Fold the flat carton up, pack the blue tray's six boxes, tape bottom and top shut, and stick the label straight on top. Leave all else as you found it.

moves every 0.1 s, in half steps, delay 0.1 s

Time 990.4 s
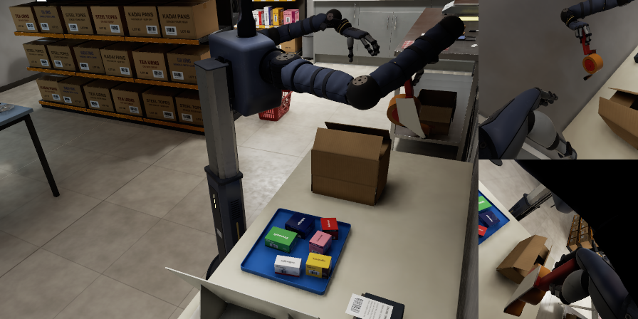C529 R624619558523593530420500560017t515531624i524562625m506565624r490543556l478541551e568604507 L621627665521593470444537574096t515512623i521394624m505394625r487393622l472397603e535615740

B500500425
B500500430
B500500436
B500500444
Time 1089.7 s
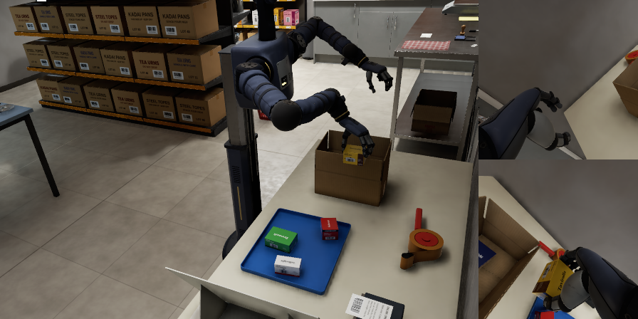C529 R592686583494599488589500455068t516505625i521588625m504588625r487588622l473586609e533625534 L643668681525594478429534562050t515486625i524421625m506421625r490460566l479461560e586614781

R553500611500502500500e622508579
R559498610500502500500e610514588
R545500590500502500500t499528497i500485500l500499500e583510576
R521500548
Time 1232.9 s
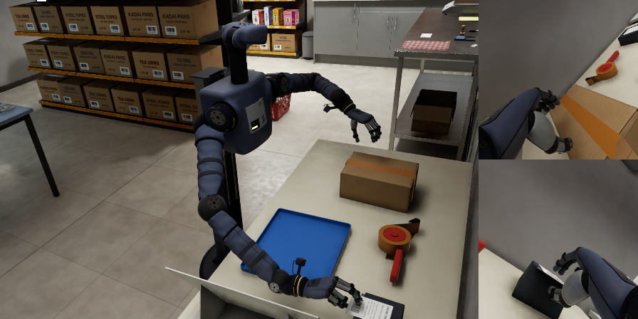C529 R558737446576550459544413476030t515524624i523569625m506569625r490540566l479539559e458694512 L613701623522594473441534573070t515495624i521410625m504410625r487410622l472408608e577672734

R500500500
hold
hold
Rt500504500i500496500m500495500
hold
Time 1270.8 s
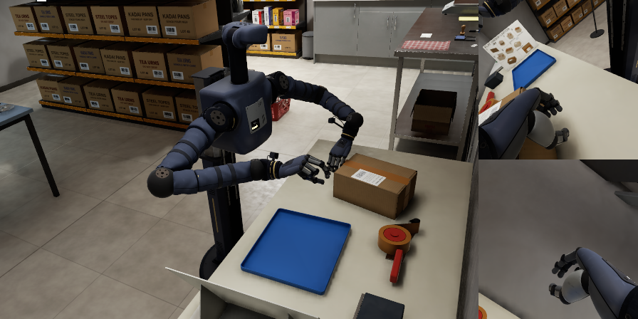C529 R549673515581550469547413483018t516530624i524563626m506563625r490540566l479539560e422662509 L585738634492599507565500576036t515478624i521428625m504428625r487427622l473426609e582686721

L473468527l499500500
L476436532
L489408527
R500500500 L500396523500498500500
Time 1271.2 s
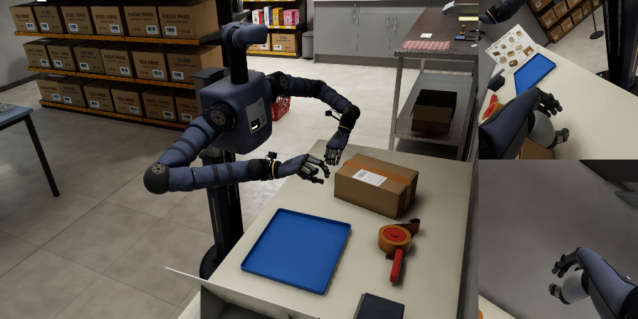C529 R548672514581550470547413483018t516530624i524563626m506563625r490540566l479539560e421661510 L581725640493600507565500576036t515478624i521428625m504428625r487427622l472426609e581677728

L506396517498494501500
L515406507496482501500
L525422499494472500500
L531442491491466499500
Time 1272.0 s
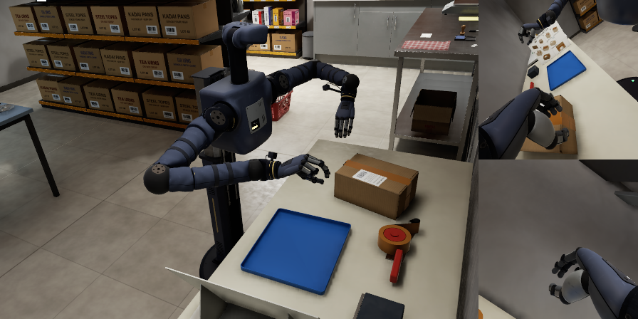C529 R548672514581550470547413483018t516530624i524563626m506563625r490540566l479539560e421661510 L590698639495600495533507594036t515478624i521428625m504428625r487427622l472426609e578657736

L530474483490462497500
L528472483490462495500
L527472482488464496500
L527472482489464498500
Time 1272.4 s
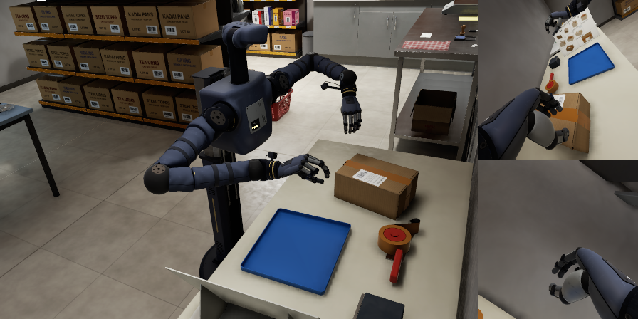C529 R548672514581550470547413483018t516530624i524563626m506563625r490540566l479539560e421661510 L597691634501599485503515599036t515478624i521428625m504428625r487427622l472426609e574646740

L528474483490464497500
L528474483490464497500
L528474483490462497500
L527472482490462497500
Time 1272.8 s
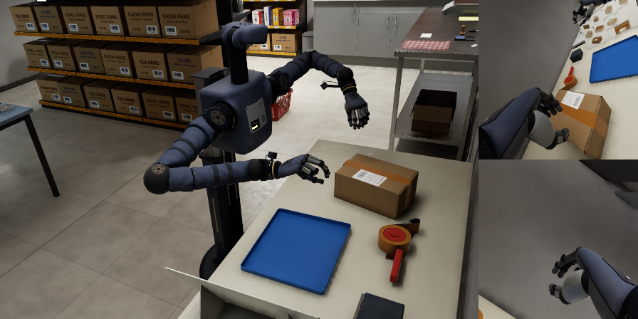C529 R548672514581550470547413483018t516530624i524563626m506563625r490540566l479539560e421661510 L603686631506598480480521596036t515478624i521428625m504428625r487427622l472426609e573645740

L527474482490464497500
L527474482488464496500
L528472483488462496500
L528472483490462497500e533576467
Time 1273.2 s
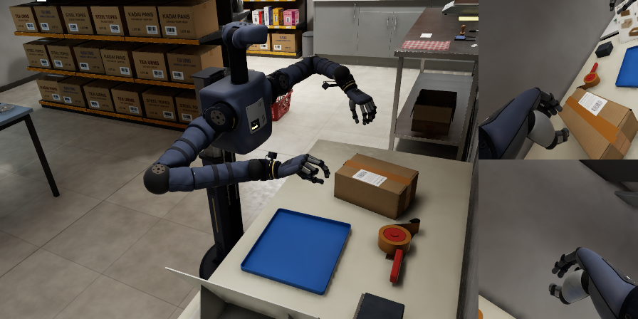C529 R548672514581550470547413483018t516530624i524563626m506563625r490540566l479539560e421661510 L609680627515596475456529585036t515478624i521428625m504428625r487427622l472426609e576651738

L527474482490466497500
L517484488495478498500
hold
hold
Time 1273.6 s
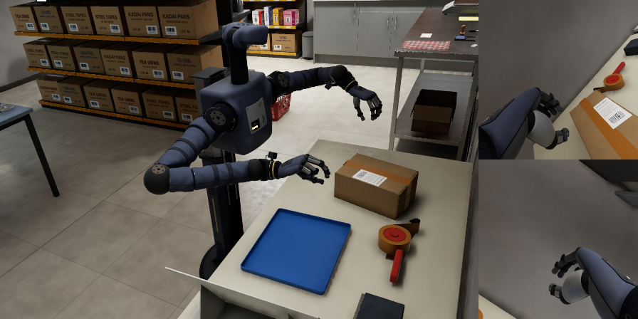C529 R548673514581550470547413482018t516530624i524563626m506563625r490540566l479539560e421661510 L614676624522594474440534572036t515478624i521428625m504428625r487427622l472426609e583665731

hold
hold
hold
B500500497
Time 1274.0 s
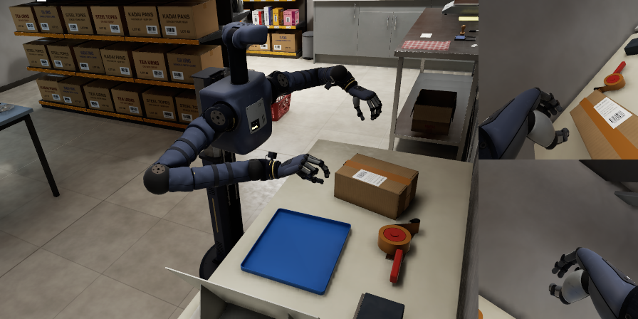C529 R548672514581550470547413483018t516530624i524563626m506563625r490540566l479539560e421661510 L614676624522594474440534572036t515478624i521428625m504428625r487427622l472426609e583665731

B501500490
B502500482
B502500476
R499500498 L501500496 B503500470
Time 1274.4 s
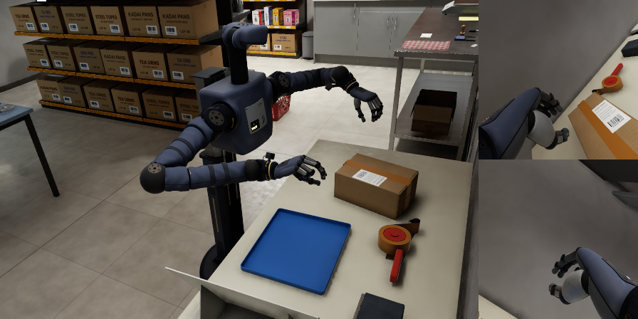C529 R543672511580550466546413480018t516530624i524563626m506563625r490540566l479539560e415661512 L614676617521594473443534575036t515478624i521428625m504428625r487427622l472426609e587665725

R497498499 B504500463
B504500456
B505500450
B505500445
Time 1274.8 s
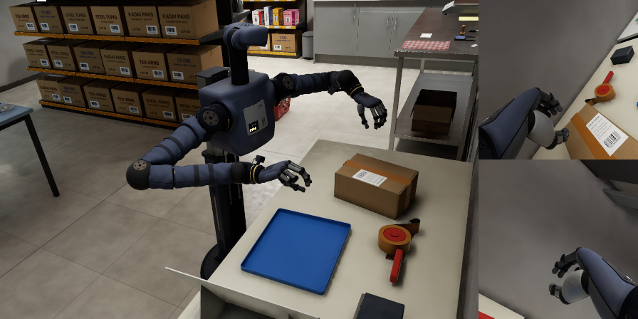C529 R530672503576550458544413476018t516530624i524563626m506563625r490540566l479539560e405661517 L612676601518594471452534581036t515478624i521428625m504428625r487427622l472426609e596666714

B506500440
R497500499 B506500435
L499500498 B507500431
B507499427
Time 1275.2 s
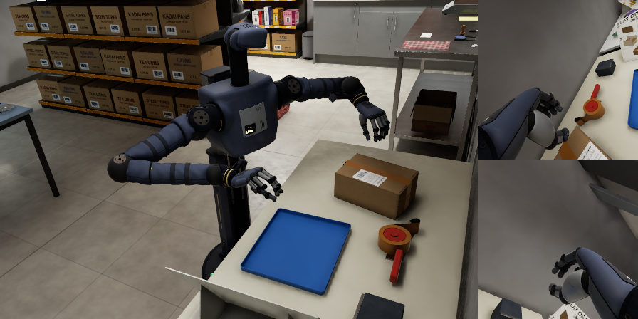C529 R505672494566550444538413468018t516530624i524563626m506563625r490540566l479539560e387660530 L605676575512594468467534588036t515478624i521428625m504428625r487427622l472426609e609666690

B508499424
B508499421
B508499419
L498498501 B508499417
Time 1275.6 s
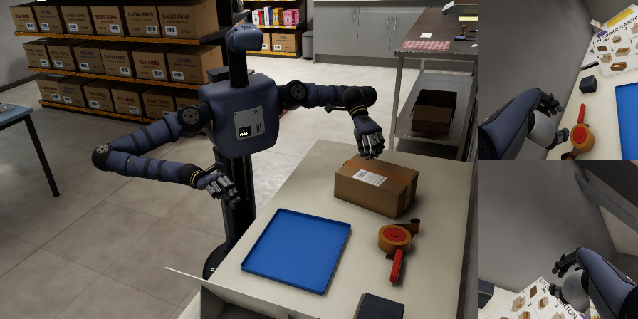C529 R469672489550550429529413459018t516530624i524563626m506563625r490540566l479539560e362660558 L586676541503594466492534594036t515478624i521428625m504428625r487427622l472426609e621666646

R498500501 B508499416
B508499415
B508499415
B508499416
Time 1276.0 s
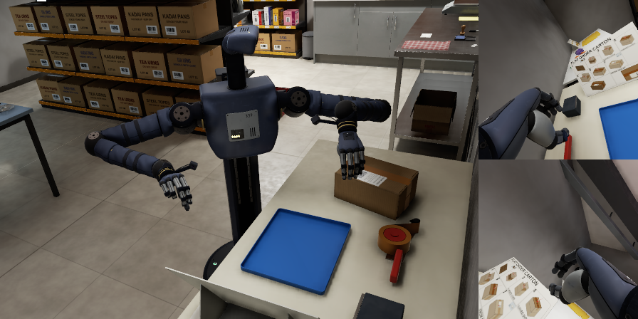C529 R434672493530550419517413453018t516530624i524563626m506563625r490540566l479539560e348660588 L560676514494594466516534593036t515478624i521428625m504428625r487427622l472426609e621666607

B508499417
B508499419
B508499421
B507499424
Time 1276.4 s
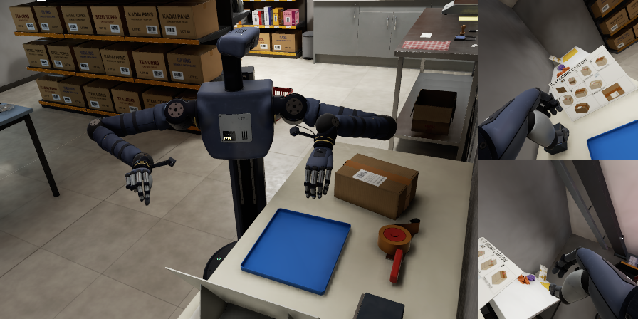C529 R402672506509550414505413450018t516530624i524563626m506563625r490540566l479539560e342660618 L530676495486594469538534586036t515478624i521428625m504428625r487427622l472426609e611666570

B507499428
B507499432
B506499436
R502500499 B505499441
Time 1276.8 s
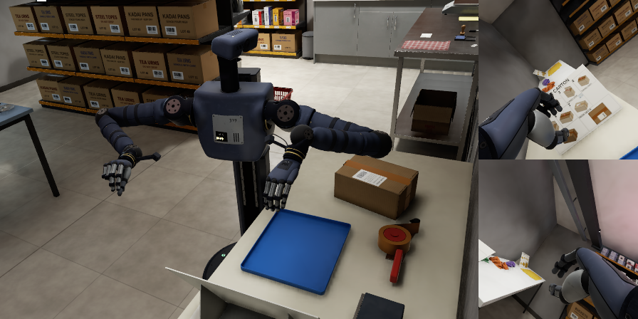C529 R378672522491550414495413450018t516530624i524563626m506563625r490540566l479539560e343660645 L501676485480594472555534576036t515478624i521428625m504428625r487427622l472426609e596666542

L503500501 B505499446
B505499452
B504499458
B503499464
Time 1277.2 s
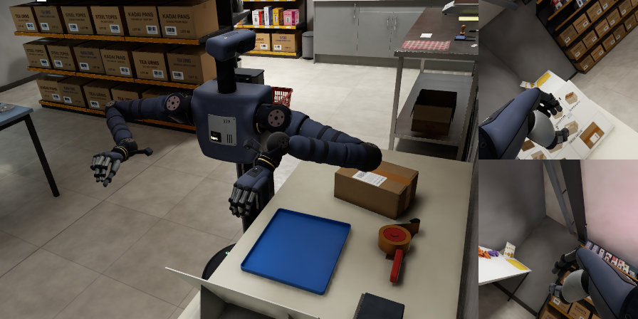C529 R364672537478550416487413452018t516530624i524563626m506563625r490540566l479539560e347660663 L480676482476594476566534567036t515478624i521428625m504428625r487427622l472426609e582666524

R502500499 B503499470
B502499477
L502500499 B501499484
R501500497 L504500501 B501499490
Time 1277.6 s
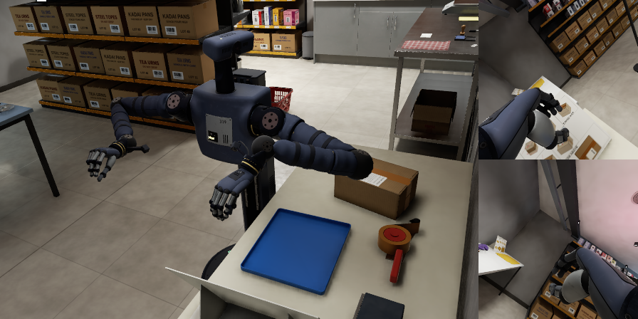C529 R358672544473550418484413453018t516530624i524563626m506563625r490540566l479539560e349660671 L470676482475594477570534563036t515478624i521428625m504428625r487427622l472426609e576666517

hold
L500500500
hold
hold
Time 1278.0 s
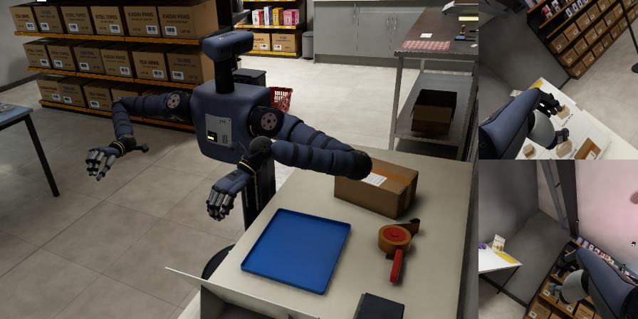C529 R357672545472550418484413453018t516530624i524563626m506563625r490540566l479539560e350661672 L468676482474594478571534562036t515478624i521428625m504428625r487427622l472426609e574665515

L511502449512490491500t500502500i500497500m500498500r500498500l500497500 B500500500
L523504400524480483500
L527508380529478479500i500498500
L529510379528478477500
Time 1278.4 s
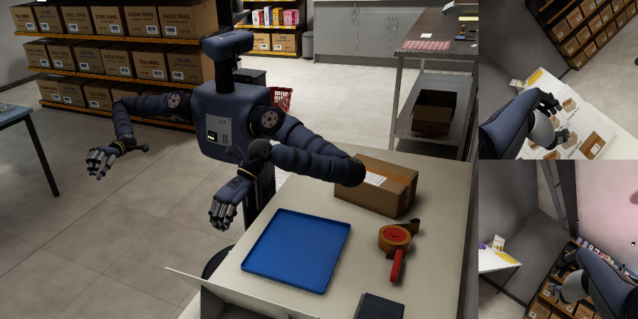C529 R357672545472550418484413453018t516530624i524563626m506563625r490540566l479539560e350661672 L473677465486598489566518573039t515480624i521426625m504426625r487425622l472423609e565670509

L529506381528478477500
L527504382529478479500
L527506382527478480500
L526508384524478478500
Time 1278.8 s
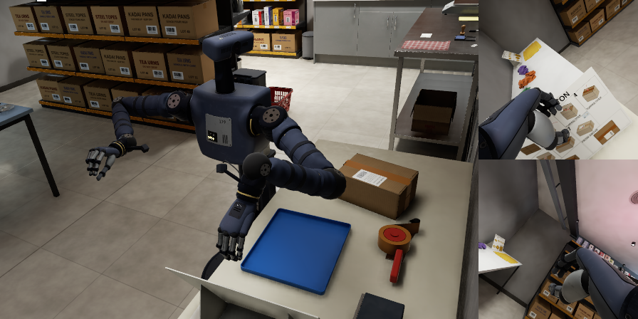C529 R357672545472550418484413453018t516530624i524563626m506563625r490540566l479539560e350661672 L480679440501599510554491584040t515480624i521426625m504426625r487425622l472423609e546669498

L523508400521480482500
L521506418517484483500
L520504427514486484500
L515502448509488490500
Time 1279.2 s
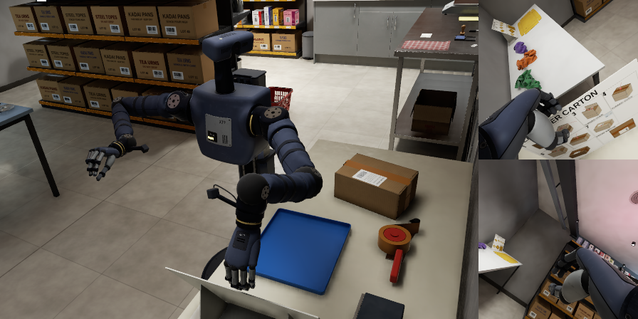C529 R357672545472550418484413453018t516530624i524563626m506563625r490540566l479539560e350661672 L485680422511596526541471587040t515480624i521426625m504426625r487425622l472423609e528659492

L506502476
L502500493499498498500
L502498499
hold
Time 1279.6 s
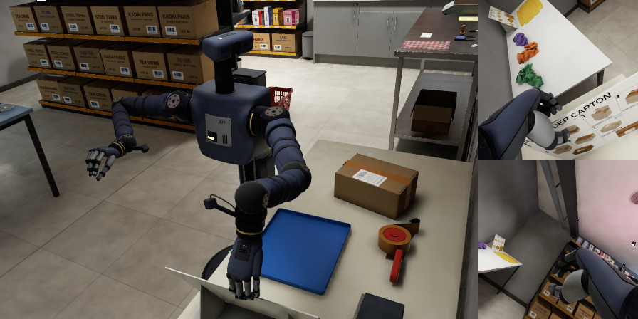C529 R357672545472550418484413453018t516530624i524563626m506563625r490540566l479539560e350661672 L486680419512595529538469587040t515480624i521426625m504426625r487425622l472423609e524656491

L500500500
L500514506
L504536516
L506550521500502500500
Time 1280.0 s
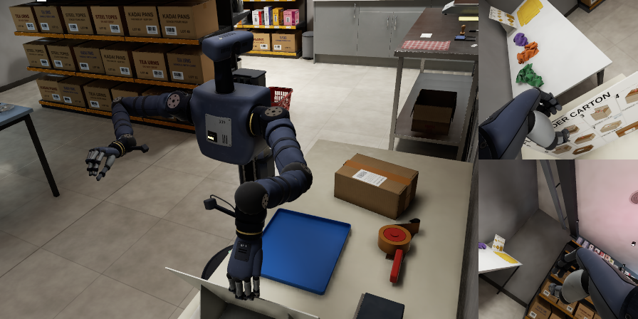C529 R357673545472550418484413453018t516530624i524563626m506563625r490540566l479539560e350661672 L486682420512595528538469587040t515480624i521426625m504426625r487425622l472423609e525658491

L506552521
L504552522
L502550523
L502536518
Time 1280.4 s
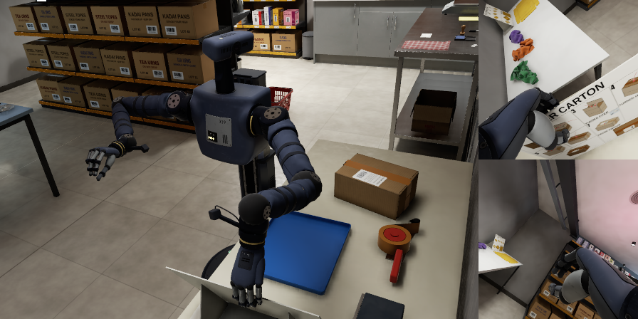C529 R357672545472550418484413453018t516530624i524563626m506563625r490540566l479539560e350661672 L487695426513595528539469587040t515480624i521426625m504426625r487425622l472423609e533668494

L501516508
hold
L500500500
Lr500502500
Lt500495500i500504500m500505500r500506500l500504500
